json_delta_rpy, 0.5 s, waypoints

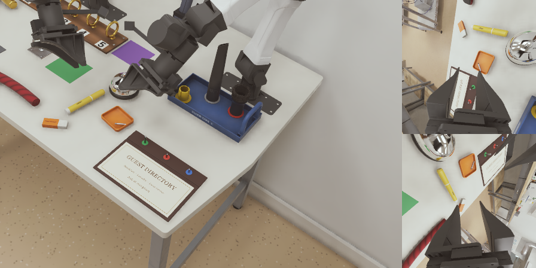R 398 -32 124, 36 61 -71, 12 72 68, 45. L 378 108 122, 57 -28 -77, -81 -1 -59, 40. Camera 974 633 884, -59 -29 -75, -58 81 13

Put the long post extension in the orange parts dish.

{"done": true}
